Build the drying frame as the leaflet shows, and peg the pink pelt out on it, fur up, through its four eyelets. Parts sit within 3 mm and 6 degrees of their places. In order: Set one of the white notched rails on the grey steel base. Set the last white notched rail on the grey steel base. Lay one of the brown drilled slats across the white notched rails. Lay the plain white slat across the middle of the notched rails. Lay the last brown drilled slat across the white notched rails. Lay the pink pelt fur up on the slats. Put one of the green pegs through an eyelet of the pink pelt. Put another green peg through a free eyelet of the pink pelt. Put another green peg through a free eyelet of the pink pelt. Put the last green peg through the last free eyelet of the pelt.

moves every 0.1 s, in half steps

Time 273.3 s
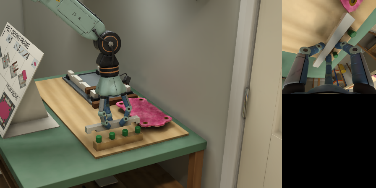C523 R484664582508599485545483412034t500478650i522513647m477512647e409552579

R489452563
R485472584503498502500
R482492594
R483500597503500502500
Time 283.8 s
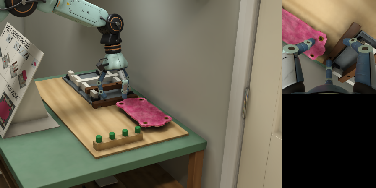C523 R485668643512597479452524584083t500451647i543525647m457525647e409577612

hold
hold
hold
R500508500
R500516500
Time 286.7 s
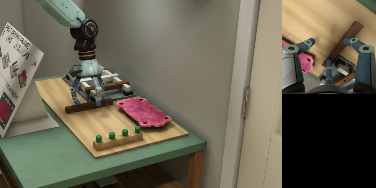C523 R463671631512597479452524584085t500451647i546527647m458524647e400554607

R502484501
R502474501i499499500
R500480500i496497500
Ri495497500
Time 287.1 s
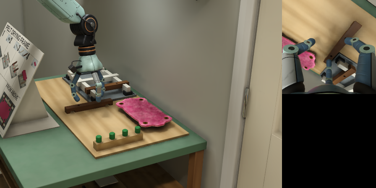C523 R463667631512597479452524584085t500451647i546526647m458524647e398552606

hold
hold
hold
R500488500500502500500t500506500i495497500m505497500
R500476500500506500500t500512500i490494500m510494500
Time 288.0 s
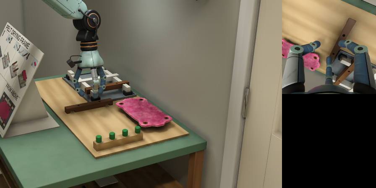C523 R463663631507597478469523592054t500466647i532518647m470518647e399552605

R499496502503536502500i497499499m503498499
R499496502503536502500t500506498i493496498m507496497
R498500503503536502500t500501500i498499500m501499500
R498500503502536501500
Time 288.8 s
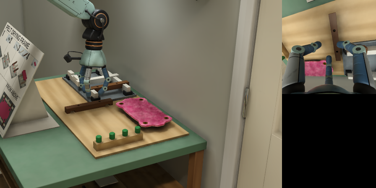C523 R462662632494598483523518595048t500468647i528516646m472516647e402556604

R498500503503536499500
R498500503504536501500
R499500502504536501500
R497500501503538499500
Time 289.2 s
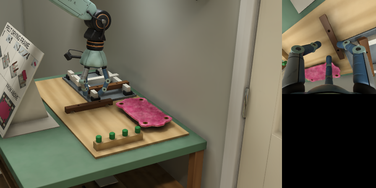C523 R461662633490599487549516586048t500467647i528516646m472516647e403556603

R497502501503538499500
R499502502503536499500
R499502502504536498500
R498500503504536498500
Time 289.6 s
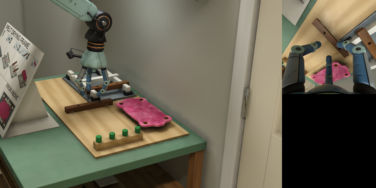C523 R461662633488599492571514569048t500467647i528516646m472516647e403555602

R497500501503538499500
R497502501503536499500
R499502502502536497500
R499502502502538497500
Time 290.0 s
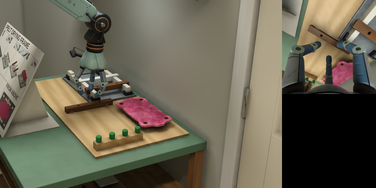C523 R461662634488599497588512546048t500467647i528516646m472516647e403554601

R497502501502538497500
R497504501502536497500
R499504502504536498500
R500504500503536499500
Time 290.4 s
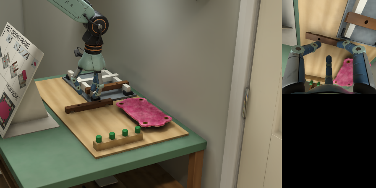C523 R460663634490599502598509520048t500467647i528516647m472516647e402552599

R498502499501536498500
R499502502501536496500
R499504502501536496500
R498504499501538498500
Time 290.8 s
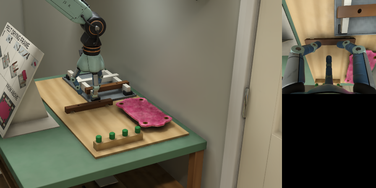C523 R460664634493600505599507492048t500467647i528516646m472516647e401551599

R498504499501536498500
R500504500501536496500
R500504500501536496500
R500504500499536497500
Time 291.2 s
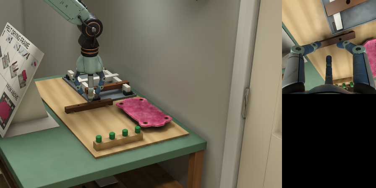C523 R460665634497600507593505464048t500467647i528516647m472516647e400549598

R500504500499536497500
R499504502499538497500
R499504502499536497500
R500504500499536497500
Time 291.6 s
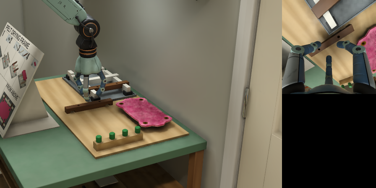C523 R460666635501600507580503440048t500467647i528516647m472516647e399549599

R498504499499536497500
R500504500499536497500
R500506500499536497500
R500506500497534498500
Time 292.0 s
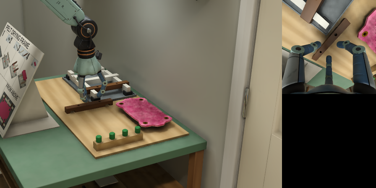C523 R460667634505600505560501420048t500467647i528516647m472516647e399548599

R500508500498524499500
R499510502498514499500
R500508500500506500500
R500502500500502500500
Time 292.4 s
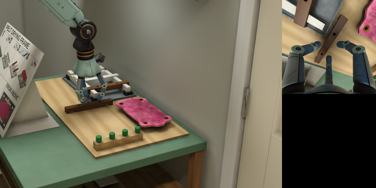C523 R460669634506600503549500413048t500467647i528516647m472516647e399549600

hold
hold
hold
R500510500
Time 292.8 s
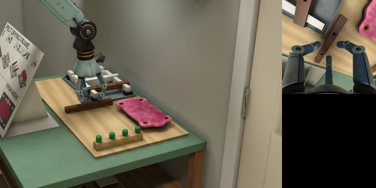C523 R460669634506600503549500413048t500467647i528516646m472516647e399549600

R500520500
R501526498
R501526498
R498524499500502500500
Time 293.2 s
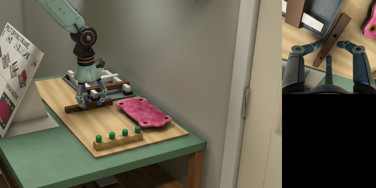C523 R460674634506600503549500413048t500467647i528516647m472516647e401552601

R500520500
R500512500
hold
hold
Rt500503501i497498500m504498500
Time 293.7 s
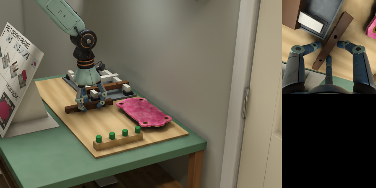C523 R460676634506600503548500412048t500468647i528516647m472516647e402553601

Rt500504501
Rt500504501i497498500
Rt500504501i497498500m502499500
Rt500504501
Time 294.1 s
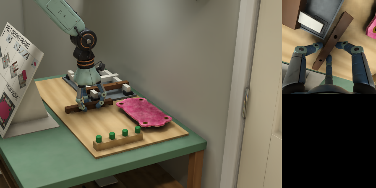C523 R460676634506600503548500412039t500473648i524514646m476514647e402553601

Rt500504500
Rt500505500m501500500
Rt500506500
Rt500505500
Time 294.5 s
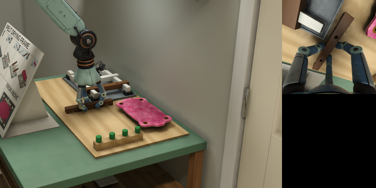C523 R460676634506600503548500412035t500478649i523513647m477514647e402553601

Rt500505500
Rt500506499i499499500m500498500
Rt500506499
R500498500i499498500m501496499
R500486500i499497500m501495499
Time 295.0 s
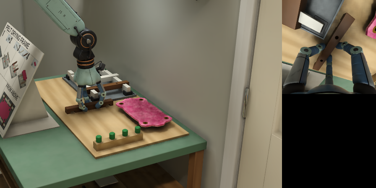C523 R460676634506600503548500412034t500480649i523515647m477515647e402553601

R500468500i498495499m501494498
R499446504t500505498i499494498
R498434511
R498436532502500501500
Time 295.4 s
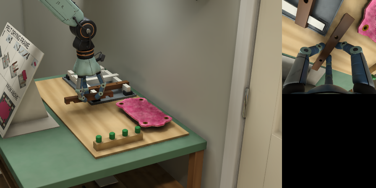C523 R460666635506600503548500412033t500479650i523513646m477512646e398547600

R495446557
R494468578502498501500
R492490594502498501500
R492500598503500502500
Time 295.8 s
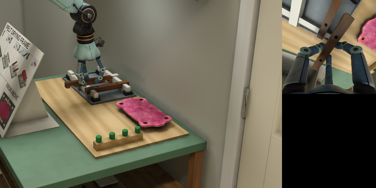C523 R458658651505600504549501413033t500479650i523513646m477512646e395549606

R491500600
R492500598504498501500
R492500598
R492500598
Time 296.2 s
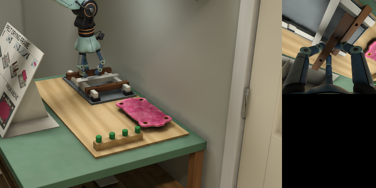C523 R456658673504600506549503413033t500479650i523513646m477512646e395558616

R492500598503500502500
R491502595
R491502595504498501500
R492512586
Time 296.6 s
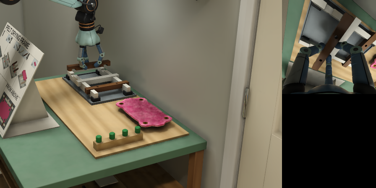C523 R453658694503600508550505414033t500479650i523513646m477512646e395574628

R496524567503500499500
R498532539
R500532514
R502518504
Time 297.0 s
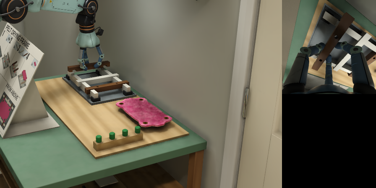C523 R453664704503600508550506414033t500479650i523513646m477512646e395589633

hold
R500500500
hold
hold
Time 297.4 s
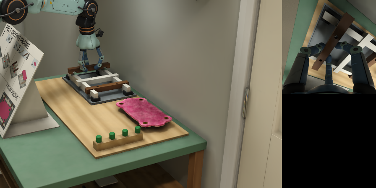C523 R453665704503600509550506414033t500479650i523513646m477512646e395589633

hold
hold
R500502500502498501500
R498506499503498502500
R499510497
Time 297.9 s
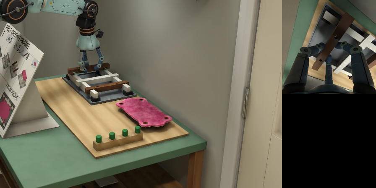C523 R452666704502599510551508414033t500479650i523513646m477512646e395588633

R501510498
R500512500
R500512500
R500512500
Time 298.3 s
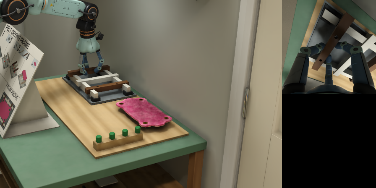C523 R452669703502599510551508414033t500479650i523513646m477512646e395589633

R500510500
R500510500
R500510500
R500508500
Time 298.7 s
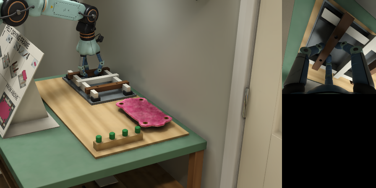C523 R453671703502599510551508414033t500479649i523512646m477512646e395590633

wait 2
Rt500503499i500501500m500501500
Rt500501500i499500500m500500501
R500500500t500498500i502501500m498501500
Rt500495500i504501500m496501500
Rt500485498i510505500m490505500
Rt500481497i515508500m485509500
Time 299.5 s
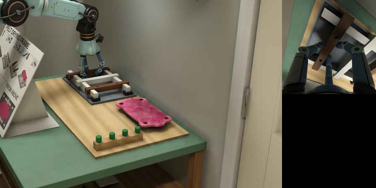C523 R452671703502599510551508414043t500473649i526515646m473515646e395591633

Rt500487497i510506500m490506500
Rt500495498i503502500m497502500
Rt500501499i498499500m502499500
hold
Rt500501500m502499500
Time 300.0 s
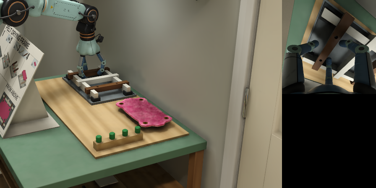C523 R452671703502599510551508414062t500461646i534519646m466519646e395591633

hold
R500498500
R500492500
R500480500
R500466500
